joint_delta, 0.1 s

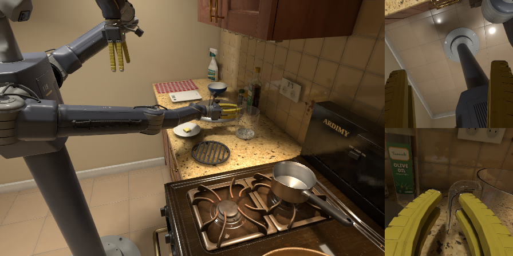R joints 70 -16 -95 29 -1 -62 -56, 913 110 95, 99 -10 -7, -10 -100 0, 24. L joints 115 29 -72 124 -98 126 -133, 354 91 385, 0 0 -100, -19 -98 0, 110. Camera 392 -870 623, 23 83 -50, 96 -27 -2

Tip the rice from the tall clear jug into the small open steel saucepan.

R502469487422486555502499
